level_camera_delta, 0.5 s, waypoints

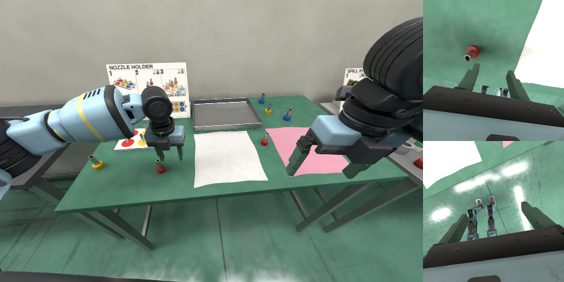R 229 247 175, 0 100 0, 100 0 -5, 110. L -143 384 332, -1 100 0, 100 1 5, 56. Base. Head 3 43. Camera 478, 0 68 73, 100 0 0

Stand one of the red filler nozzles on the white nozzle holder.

R500500500500500500500 L445500510500501500500
